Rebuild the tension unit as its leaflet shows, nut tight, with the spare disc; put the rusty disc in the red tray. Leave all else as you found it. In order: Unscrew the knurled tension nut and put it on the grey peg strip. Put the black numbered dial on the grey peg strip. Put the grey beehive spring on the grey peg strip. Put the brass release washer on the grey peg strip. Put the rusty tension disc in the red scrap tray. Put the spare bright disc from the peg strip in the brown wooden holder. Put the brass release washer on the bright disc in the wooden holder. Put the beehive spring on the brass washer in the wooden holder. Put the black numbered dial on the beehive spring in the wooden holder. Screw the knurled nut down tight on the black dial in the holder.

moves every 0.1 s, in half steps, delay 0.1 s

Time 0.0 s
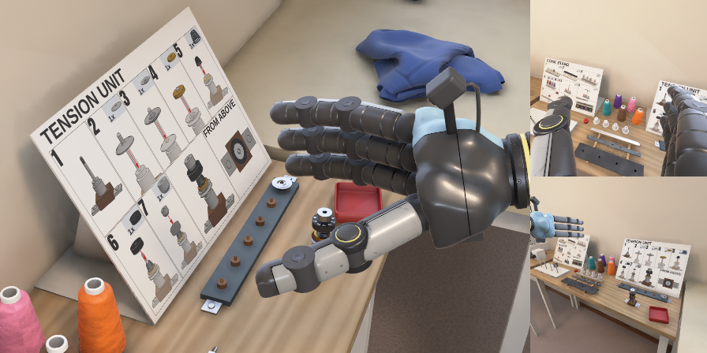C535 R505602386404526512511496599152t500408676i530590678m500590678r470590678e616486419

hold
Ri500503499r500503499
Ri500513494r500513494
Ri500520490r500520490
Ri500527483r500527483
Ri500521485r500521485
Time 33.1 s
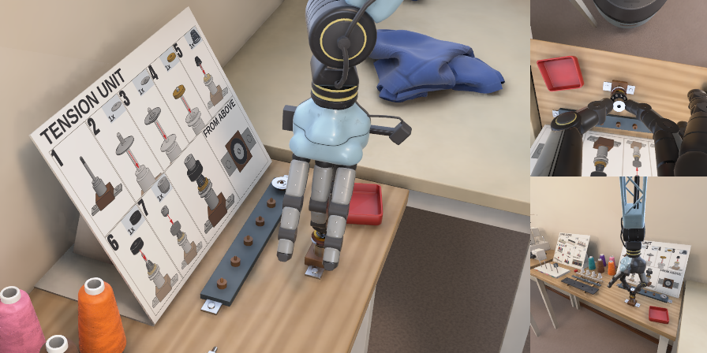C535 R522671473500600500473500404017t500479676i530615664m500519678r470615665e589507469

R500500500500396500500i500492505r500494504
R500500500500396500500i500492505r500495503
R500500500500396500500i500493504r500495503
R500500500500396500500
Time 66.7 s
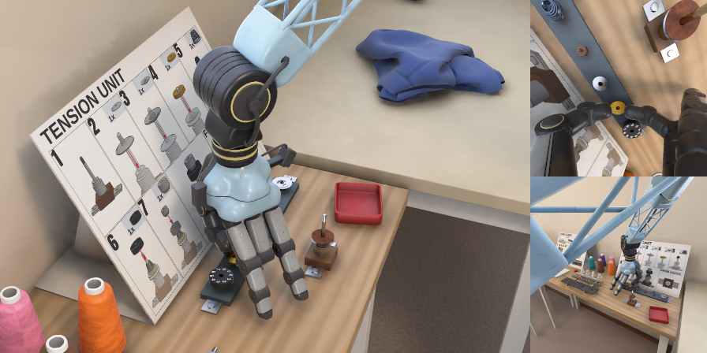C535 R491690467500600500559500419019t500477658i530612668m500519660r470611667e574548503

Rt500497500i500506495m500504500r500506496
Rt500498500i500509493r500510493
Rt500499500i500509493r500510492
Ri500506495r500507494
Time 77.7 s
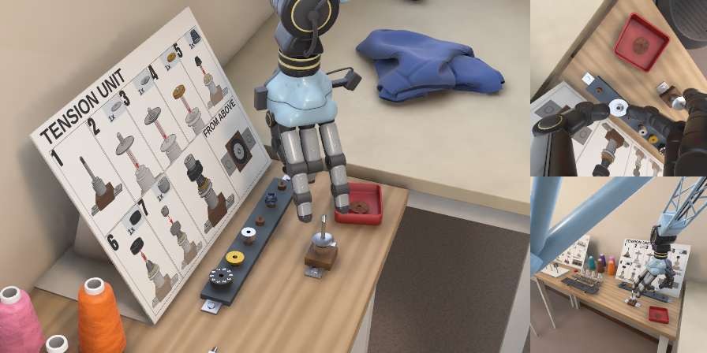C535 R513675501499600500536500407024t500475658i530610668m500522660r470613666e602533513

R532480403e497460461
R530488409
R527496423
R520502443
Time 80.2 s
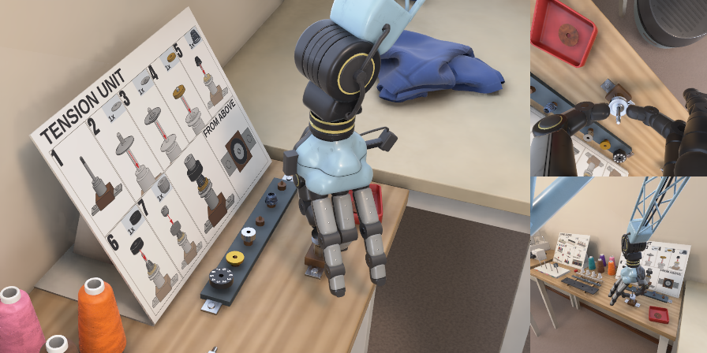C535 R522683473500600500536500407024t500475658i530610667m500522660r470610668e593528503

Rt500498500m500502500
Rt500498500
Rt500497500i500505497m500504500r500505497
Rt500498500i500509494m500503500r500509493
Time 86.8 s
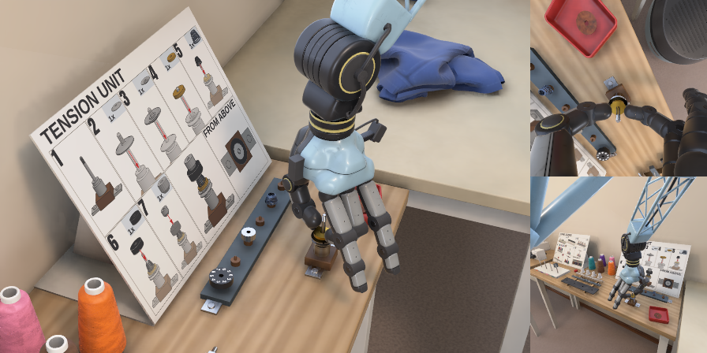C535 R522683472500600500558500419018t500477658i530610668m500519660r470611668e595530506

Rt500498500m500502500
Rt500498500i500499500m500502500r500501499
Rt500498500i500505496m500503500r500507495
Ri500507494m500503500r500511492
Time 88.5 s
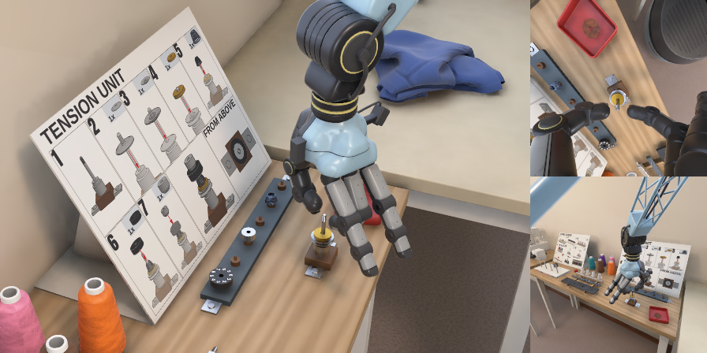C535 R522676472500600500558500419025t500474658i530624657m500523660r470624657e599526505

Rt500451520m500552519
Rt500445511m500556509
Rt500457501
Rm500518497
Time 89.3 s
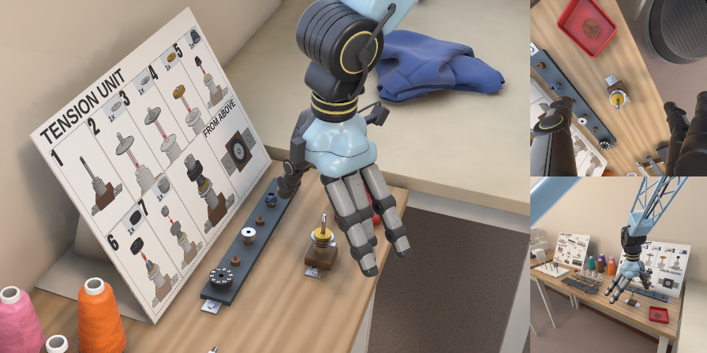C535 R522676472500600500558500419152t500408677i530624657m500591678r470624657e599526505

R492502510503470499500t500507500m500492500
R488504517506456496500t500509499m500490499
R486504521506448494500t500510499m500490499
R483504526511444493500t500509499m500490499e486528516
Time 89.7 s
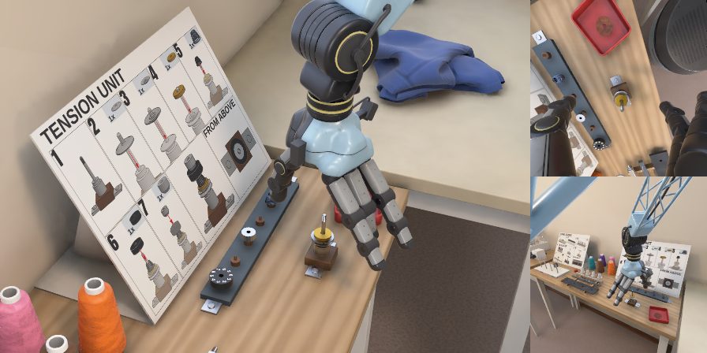C535 R521676474501600502572500431142t500416677i530624657m500581678r470624657e599529507

R482506528513444492500t500507500m500490500e481524510
R481506529517444493500t500506500m500490500e478514497
R480506527519444494500t500507500m500489501
R482506528520444497500t500507499m500489500
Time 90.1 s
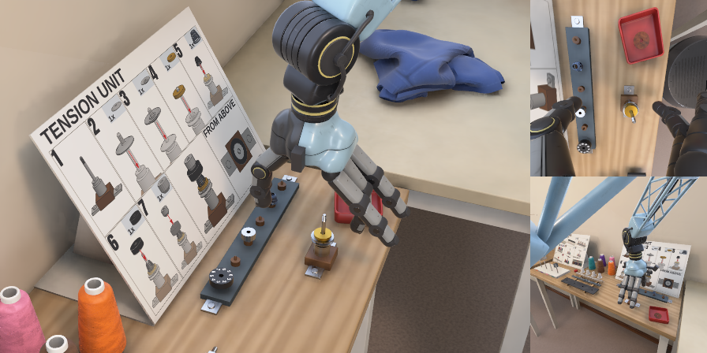C535 R517677480504599511594500465120t500425676i530624657m500568678r470624657e595534509

R482506528522444499500t500508499m500489500
R482506528523446500500t500508500m500489500
R482506528525446502500t500508500m500489500
R484506528524446504500t500509500m500488500
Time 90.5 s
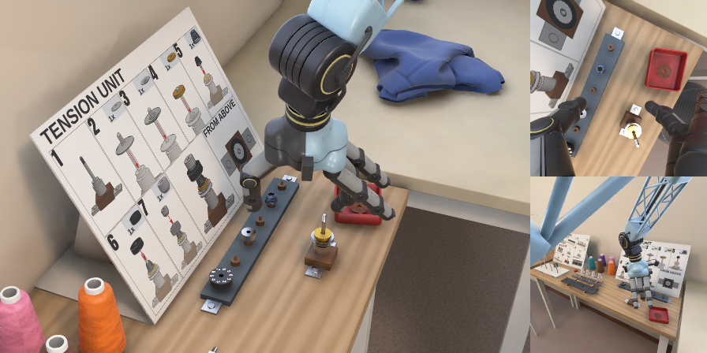C535 R514679486499597526600500505098t500434676i530624657m500555678r470624657e591533506

R486506529525448509500t500509500m500488500e500488489
R486506529524450510500t500510500m500488500e504490495
R486504529523452512500t500509500m500489500e506492500
R485504531521454514500t500509500m500489500e511496506
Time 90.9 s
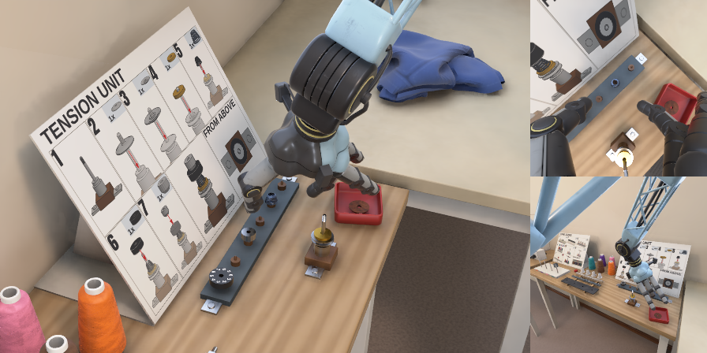C535 R510680493483591538591500541074t500443676i530624657m500541678r470624657e591532504

R486506529518456515500t500510500m500489500e517502517
R488506528518460515500t500511500m500489500e523510525
R490504522516462516500t500512500m500495500
R495502515512468515500t500512500m500496500
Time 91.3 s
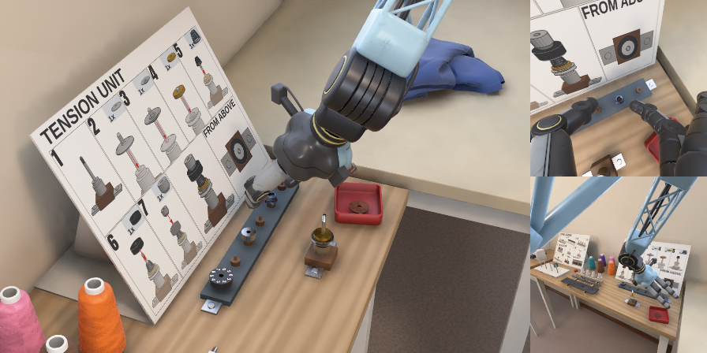C535 R506681499463583542574499567050t500454676i530624657m500527678r470624657e593532507

R497500509508474513500t500512500
Rt500512500
R500500500501496504500t500502499m500496499
Rt500502499i500494505m500494498r500497503
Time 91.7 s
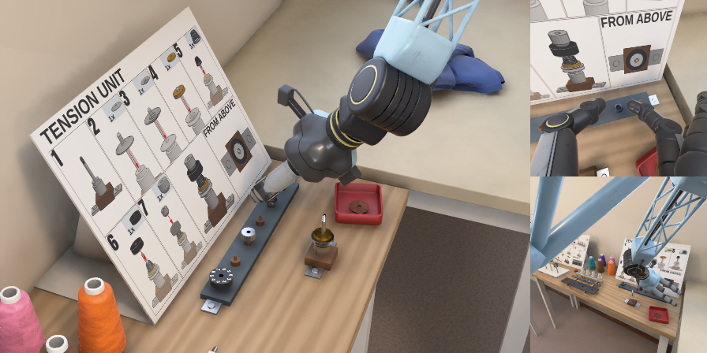C535 R505681501450577539561500580032t500468676i530624657m500524678r470624657e598535512

Rt500503500i500501500m500501500r500500499
R502502501m500503501r500501499
R502508501t500504500
R501516503t500501500i500501500m500498500r500501500
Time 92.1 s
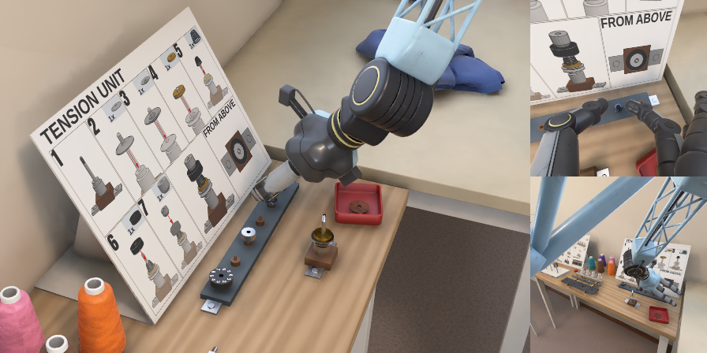C535 R505681501449577539561500579028t500471676i530623658m500522678r470623658e599535513

R499522502t500502499i500494505m500494498r500494505
R500522500t500502500i500499500m500501500r500499500
R500516500i500502498r500503497
R500510500t500500501i500506494m500501501r500506494
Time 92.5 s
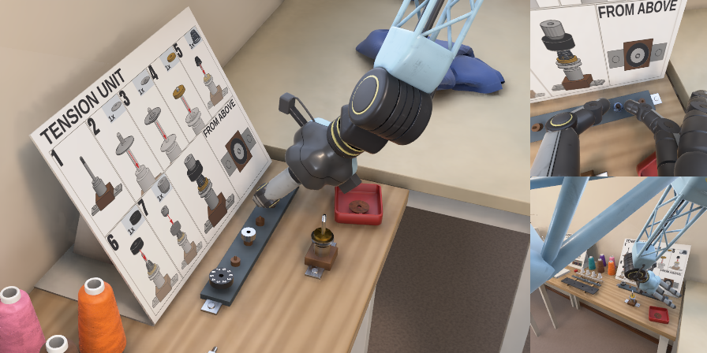C535 R505685502449577539561500580023t500474675i530618663m500520677r470619662e597539514

Rt500503500m500496500
R500504500t500505500r500504496
Rm500495500
Rt500505500m500496500
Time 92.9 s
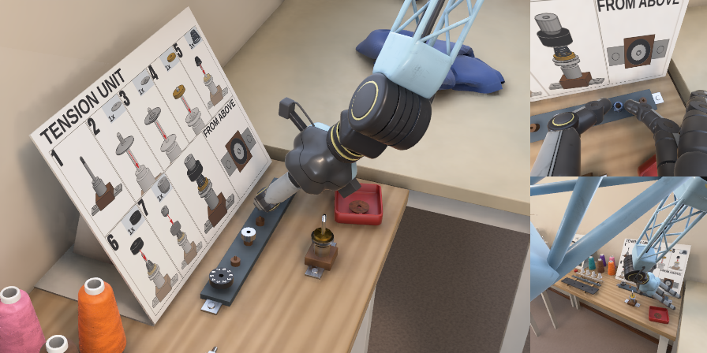C535 R505687502449577539561500580020t500476676i530619662m500519678r470620661e596540515

Rt500504500
Rt500501500
R500498500t500502499i500503497m500496498r500502498
R500488500i500501499r500500499
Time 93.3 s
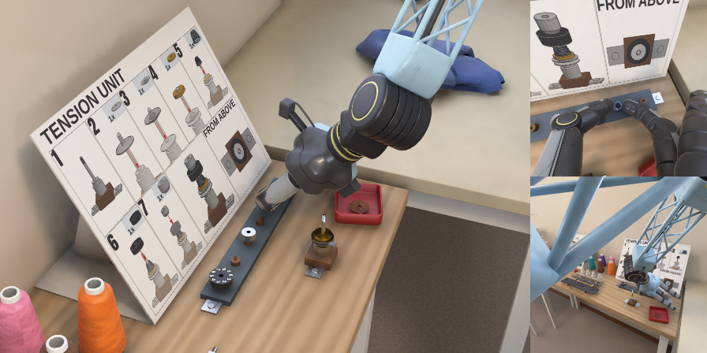C535 R505687502449577539561500579014t500480676i530619662m500517678r470620661e596540515

R501478496t500503499i500499500m500495499r500499501
R510464482m500496499
R523454466i500501499r500501499
R536444447e518446466
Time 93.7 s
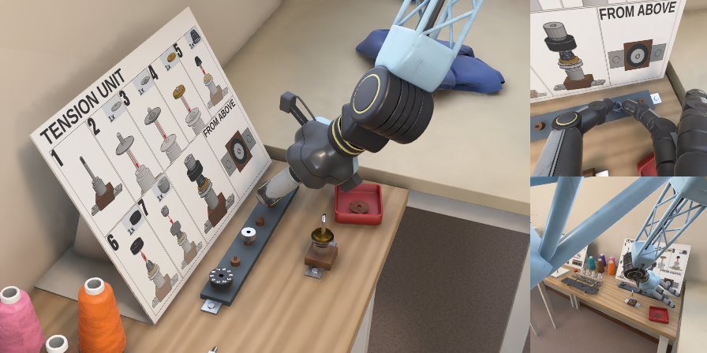C535 R506683501449577539561500580012t500480676i530614666m500516678r470617664e598536513

R543440432e518440460
R548444424e516442455
R549452420
R546466423i500503497r500503498
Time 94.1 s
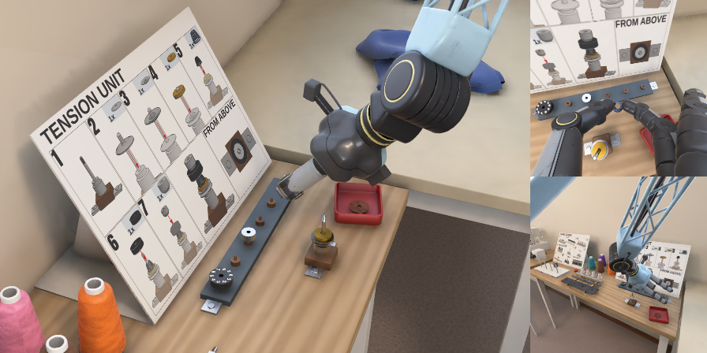C535 R514671488449577539561500579012t500480676i530613667m500516678r470613666e602524505

R543482432t500503499i500503498m500495498r500502498
R530502449i500502498r500501499
R519514469
R509516486i500501499r500496503
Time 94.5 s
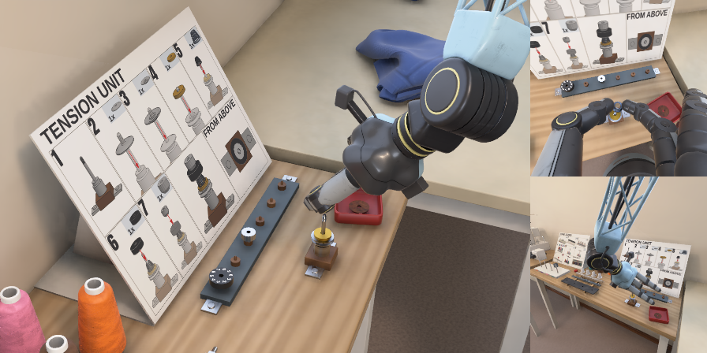C535 R522667474449577539561500579012t500480676i530613667m500515678r470615665e601519498

R504510495i500496503r500495503
R501504498i500494504
Ri500496503r500497502
Ri500498501r500496502
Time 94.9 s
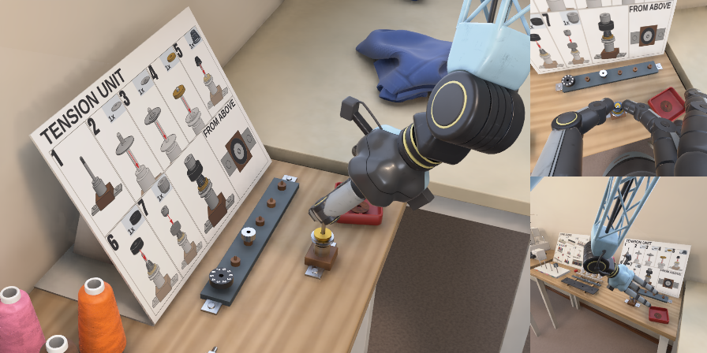C535 R524669472449577539561500579012t500480676i530612667m500515678r470610668e598521499

hold
hold
R499502502i500498501
hold
R499504502i500497501
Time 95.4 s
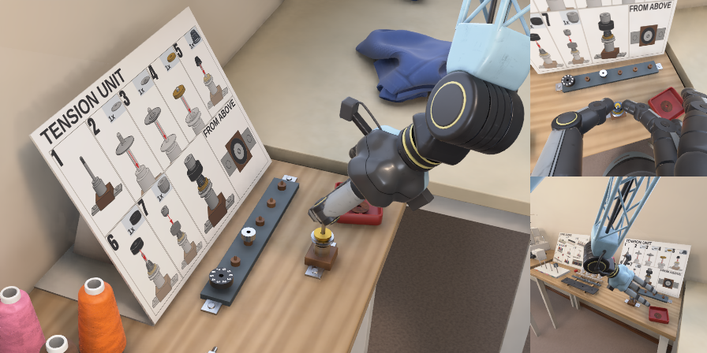C535 R523669472449577539561500579012t500480676i530608670m500515678r470606671e598521499

R499504502
R500506500
R500508500
R500510500
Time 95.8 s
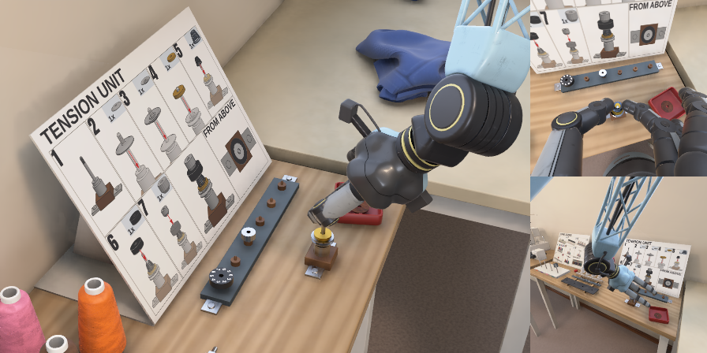C535 R523670472449577539561500579012t500480676i530605671m500515678r470606671e598522500

R500512500
R500518500
R501526498e483532519
R500530500
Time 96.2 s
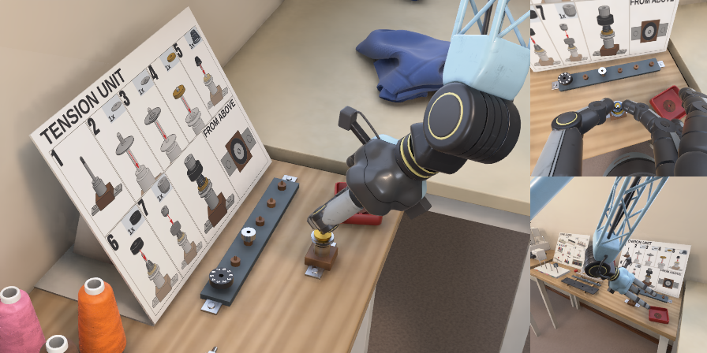C535 R523673472449577539561500579012t500480676i530605671m500515678r470606671e596525501

R502530501m500496499
R500520500t500501500m500499500
R500512500t500499500m500501500
hold
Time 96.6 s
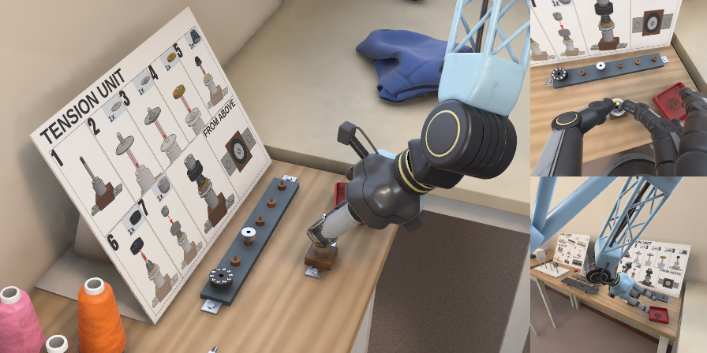C535 R523679472449577539561500579013t500480676i530605671m500516678r470606671e592531505

Rt500499500m500501500
Rt500499500m500501500
Rt500496500m500503500
Rt500494500i500506496m500507500r500506496
Rt500495500i500512493m500505500r500512492
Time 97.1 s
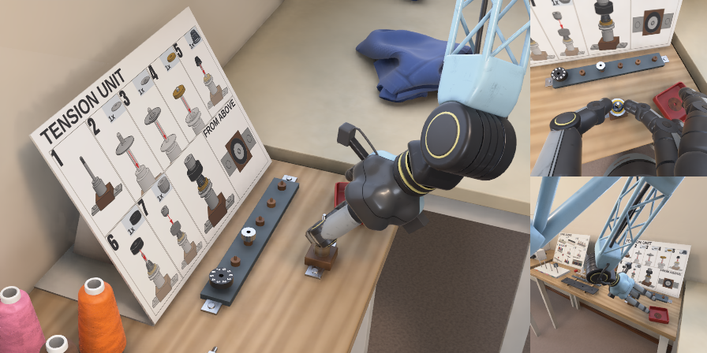C535 R523679472449577539561500579018t500477676i530605671m500519678r470606670e592532505

Rt500498500i500515490r500514490
R500498500t500499500i500512491m500502500r500511492
R500486500500496500500t500496500i500507494m500505500r500508494
R498470499500494500500t500493500i500505496m500508500r500505496
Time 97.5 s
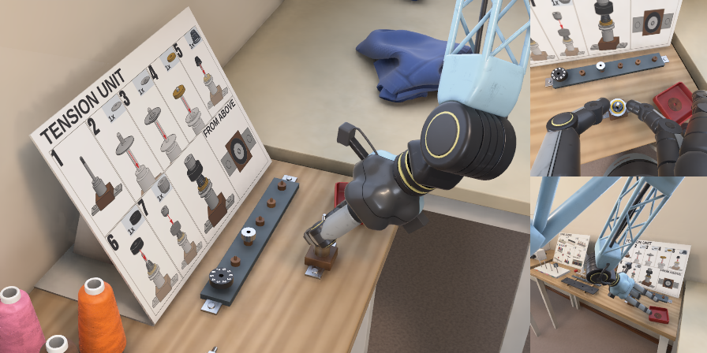C535 R523679472449577539561500580027t500473676i530621660m500523678r470621660e592532505

R486454493502492501500
R468450482500492500500
R442462471500492500500e498472470
R422478462500490500500e473498476
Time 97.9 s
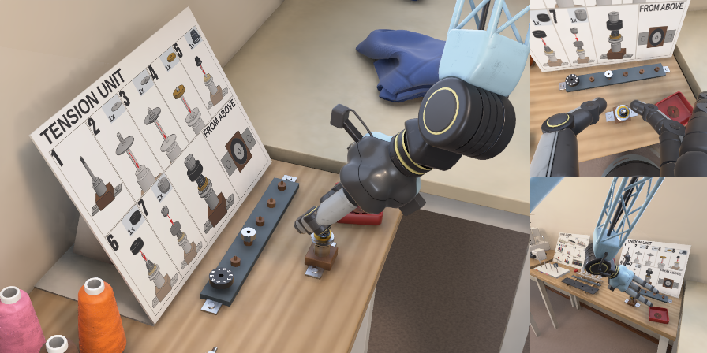C535 R519670470447576536556500583040t500467676i530625657m500531678r470624657e596523500

R411500458500490500500
R411512456500490500500
R417528458500490500500
R422538462500490500500
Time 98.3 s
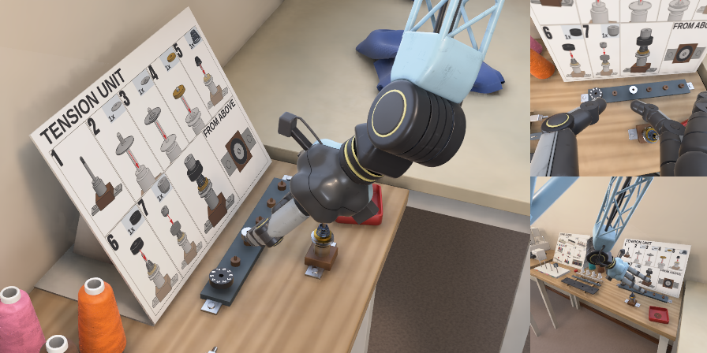C535 R503670463445577533551500586041t500467676i530625657m500531678r470624657e587526495

R435544469499490502500
R453544477499490502500e456556510
R473538486499492502500e472546513
R486528493500494500500e483532511
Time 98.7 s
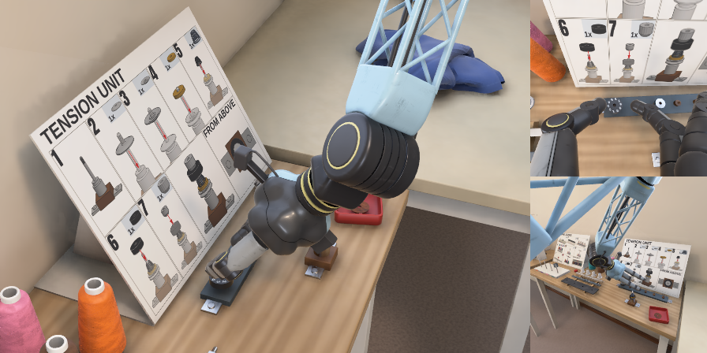C535 R490678456443577529545500589041t500467676i530625657m500531678r470624657e576536495

R495514496e494516506
Re499506504
hold
hold
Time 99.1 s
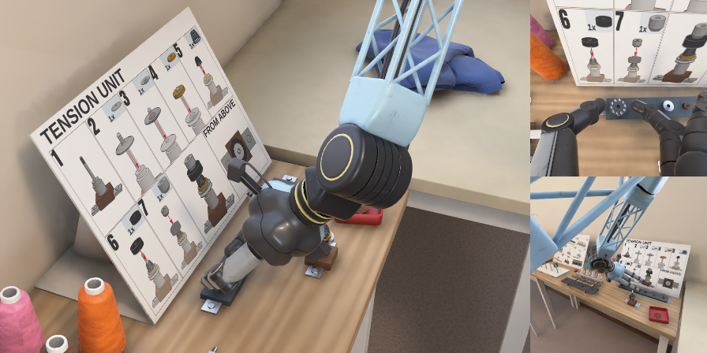C535 R488682455442577528543500590041t500467676i530625657m500531678r470624657e573540496

R498508499
R497518501
R497524501
R499522502
R500516500
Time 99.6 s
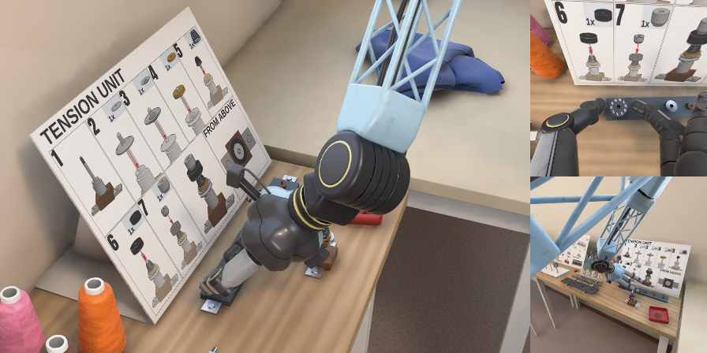C535 R487685455442577528543499590041t500467676i530625657m500531678r470624657e572543496

R500510500t500502500m500499500
R500504500t500505500m500495500
R500502500
Rt500505500m500495500
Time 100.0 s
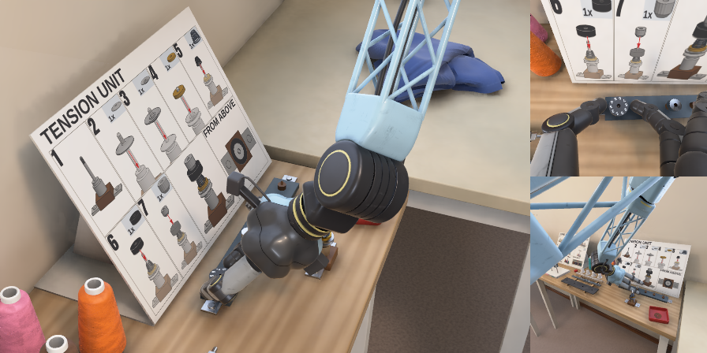C535 R487687455442577528543499590038t500468676i530625657m500530678r470624657e571545497

Rt500501500m500498500
R500500500t500504499i500498502m500494498r500496503
Ri500494505r500493506
R500498500t500504499i500493506r500492506
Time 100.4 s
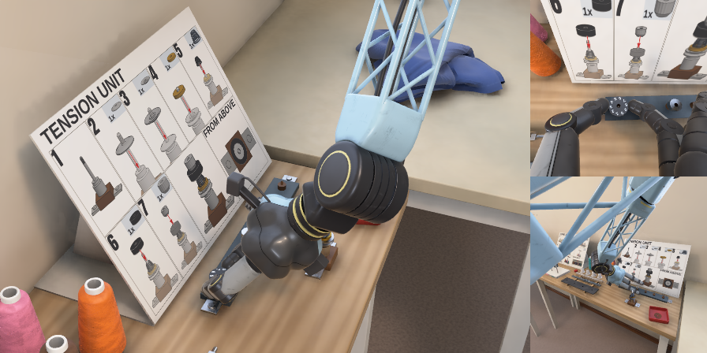C535 R487688455442577528543500590031t500472676i530624658m500525678r470622659e571545497

R500490500t500504499i500493505m500495499r500492506
R502480501i500493505r500492506
R513464505i500494505r500493505
R528452512i500492505r500493505
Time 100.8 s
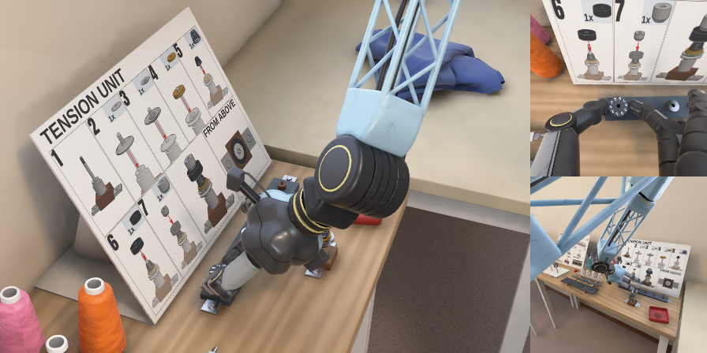C535 R487686455442577528543500590030t500472676i530615665m500525678r470613666e571544497

R547444523i500495503r500494503
R562444530
R572448536i500497501r500498501e579436515
R578454538
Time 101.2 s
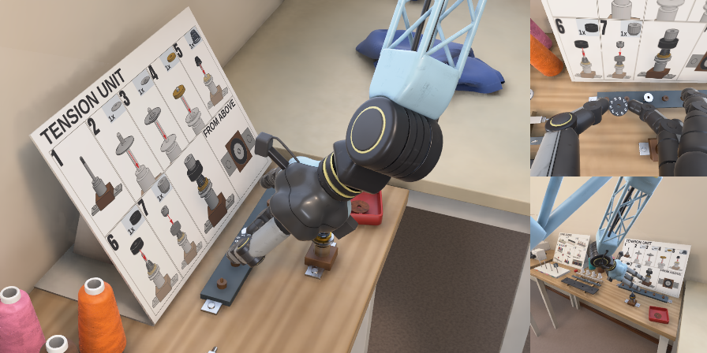C535 R496675459442577528543500590030t500472676i530608669m500525678r470605671e582532496

R581464541
R582472539
R576486537
R567498532
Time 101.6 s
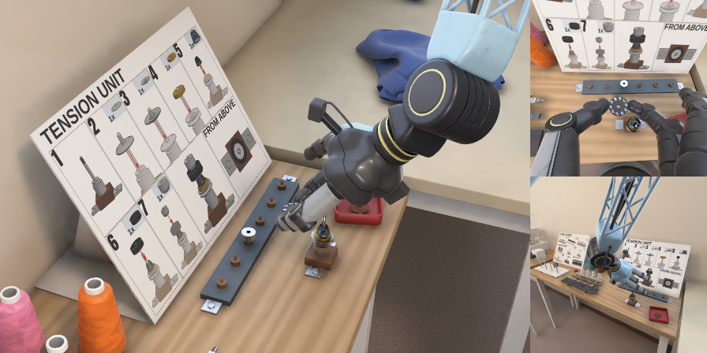C535 R514666468442577528543500590030t500472676i530605670m500525678r470605671e599520499

R547510523
R531516515500500500500
R514516507
R506510502
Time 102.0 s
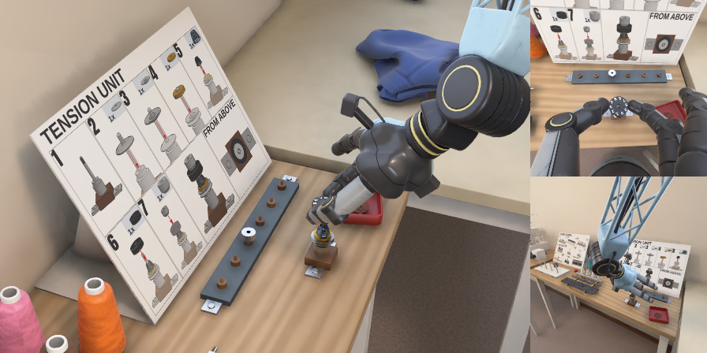C535 R523668472442577527543500590030t500472676i530605670m500525678r470605671e606519503

R500504500
hold
hold
hold
R500504500
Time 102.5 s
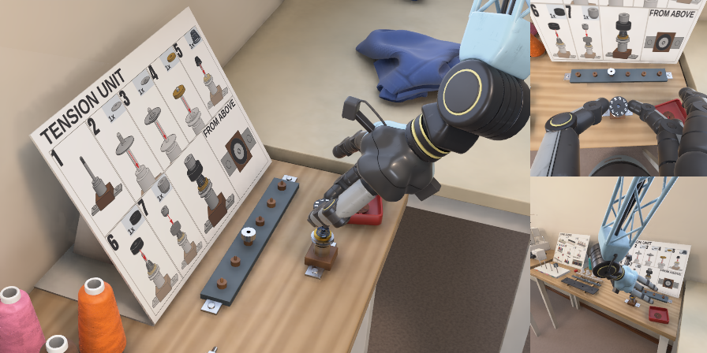C535 R523669472442577528543500590030t500472676i530605670m500525678r470605671e606521504

R500508500e498512512
R500508500
R500508500
R501508498
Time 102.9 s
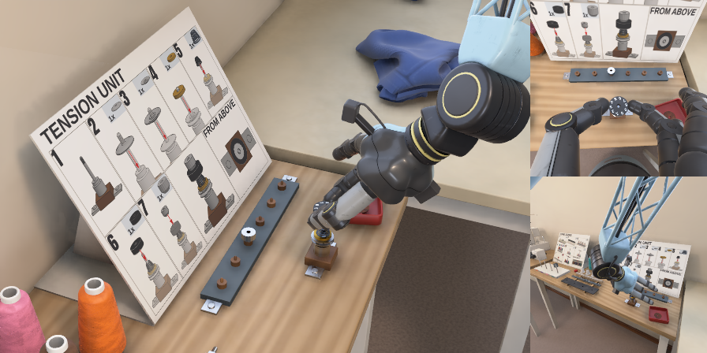C535 R523671472442577528543500590030t500472676i530605670m500525678r470605671e605522505

R500512500
R500518500
R500522500t500503499m500496499
R500518500t500501500m500499500
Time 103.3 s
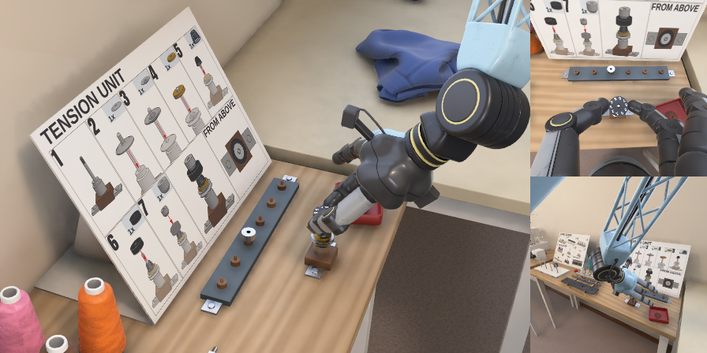C535 R523673472442577528543500590030t500472676i530605670m500525678r470605671e603525507

R500510500t500499500m500501500
R500504500
Rt500499500m500501500
Rt500498500m500501500
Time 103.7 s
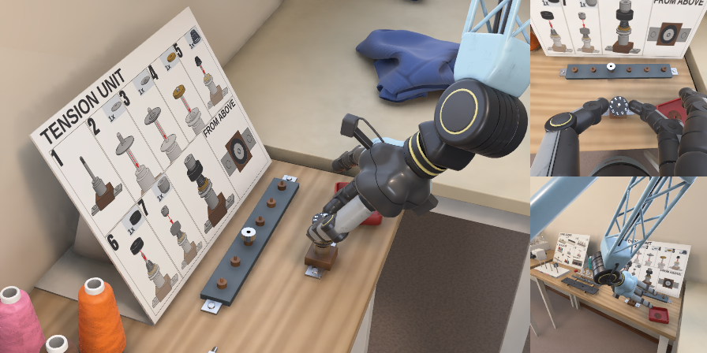C535 R523676472442577528543500590032t500471676i530605670m500527678r470605671e602528509

Rt500497500m500503500
Rt500496500
Ri500509495r500509495
R500498500i500512492m500502500r500513491
R499488502496504492500i500513491r500514490
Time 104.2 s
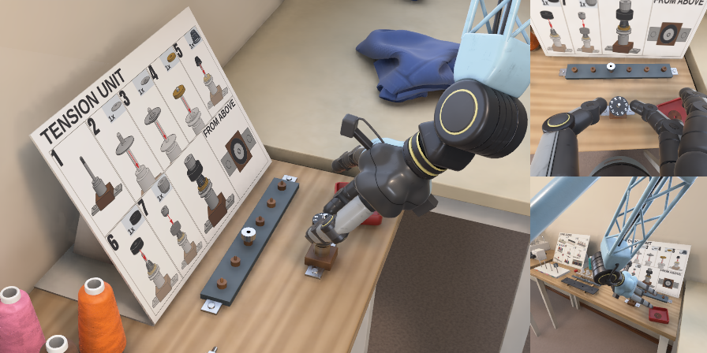C535 R523676472442577528543500590038t500468676i530605670m500529678r470606671e602528509

R497476503493506483500i500511492r500510492
R482474502489508477500i500508494r500507494
R469482504488510475500
R457490508487510476500t500502500i500501499m500498500r500503498e476450417
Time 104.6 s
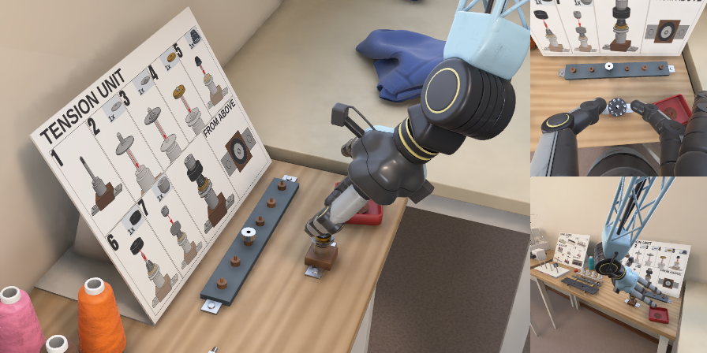C535 R523672473450583526546500589041t500467676i530623658m500531678r470622659e603519500

R453498507486510478500t500505500m500495500e466470433
R452506509488510479500t500505500i500502498e464498470
R451514513488510479500t500502500m500499500e467528510
R449522514486510478500t500504499i500501499m500495499r500499500e471556547
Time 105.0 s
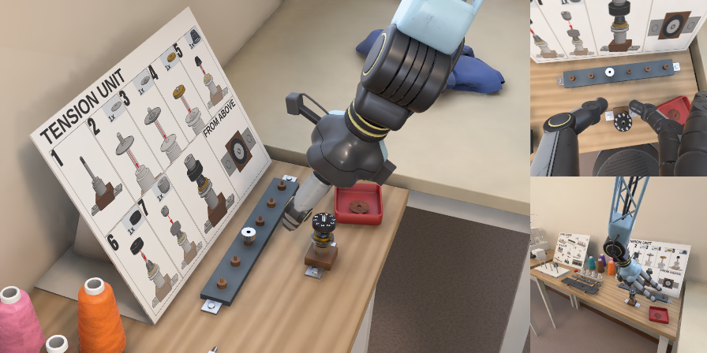C535 R514672474465591522553500585034t500470676i530623659m500527678r470624658e597513489

R442526514485512476500t500502500i500502498m500498500r500502498e467576565
R440530515481514474500t500502499i500502498m500497499r500502498
R442528514478514471500t500500501i500503497m500500501r500504496
R453522513478514473500t500501500i500503497m500498500r500503497
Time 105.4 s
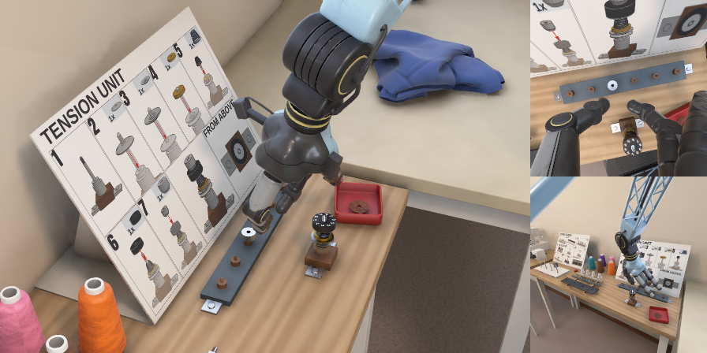C535 R503677477482597514560500580029t500473676i530622660m500525678r470621660e590527500

R465514509481512476500t500504499i500499500m500494498r500500499
R479508505486510485500t500501500i500505496m500501500r500503497
R489502500i500503497r500503497
Ri500506495m500503501r500507494
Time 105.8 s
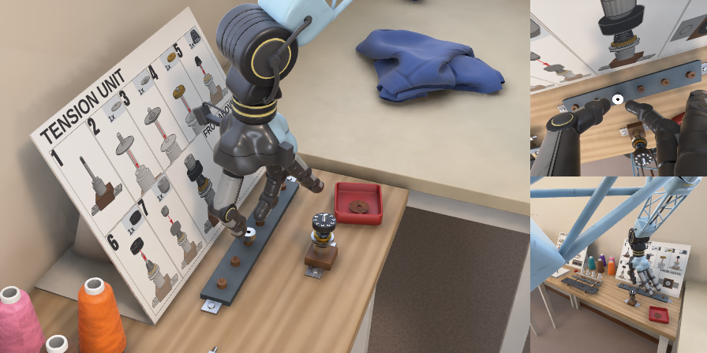C535 R495681479499600501566500575023t500475675i530619662m500521677r470618663e585543509

R500500500500500500500t500499500i500505496
Rr500505496
Ri500502498r500503497
R500504500
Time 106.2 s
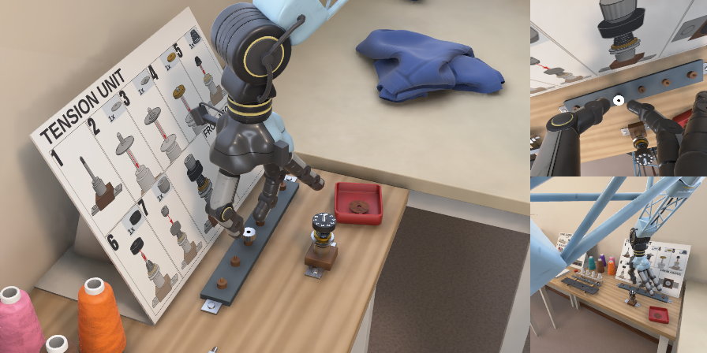C535 R495681479500600500567500574027t500474676i530624658m500524678r470623658e584544509

R500512500
R500520500
R500522500
R500520500
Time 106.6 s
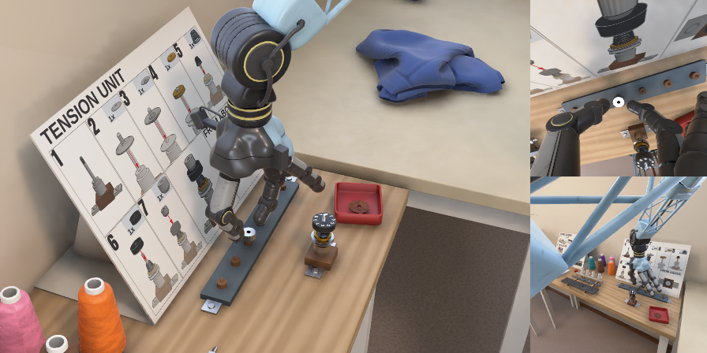C535 R495683479500600500567500574028t500473676i530624657m500524678r470624657e583545509

R500514500
R500510500t500502500m500498500
Rt500504500m500496500
Rt500504500m500496500
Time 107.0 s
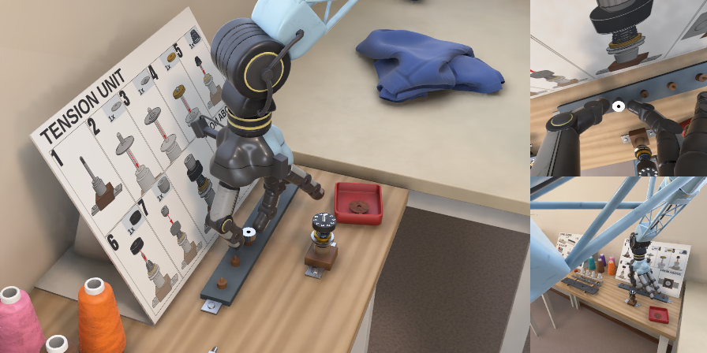C535 R495686479500600500567500574028t500473676i530624657m500524678r470625657e582547510

R502500501t500504500m500496500
Rt500504500m500496500
Rt500502500i500498501m500496499r500498502
Rt500504499i500493506m500493498r500493506
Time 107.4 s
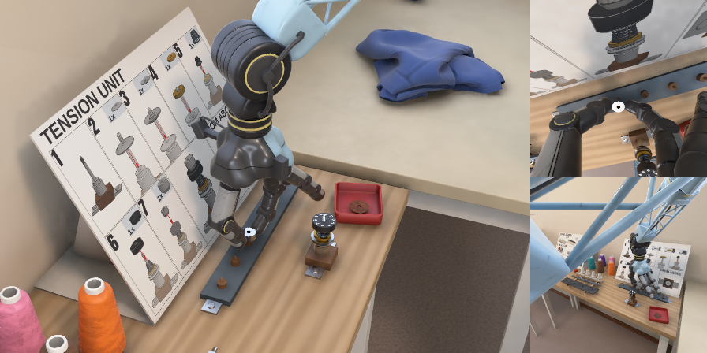C535 R495687479500600500567500574019t500478676i530624657m500520678r470625657e582547510

R500498500500494500500i500493506r500493506
R500492500500476500500t500505499i500492506m500493498r500492506
R501480498500456500500t500505498i500492506r500492506
R503466499500438500500i500492506r500492506
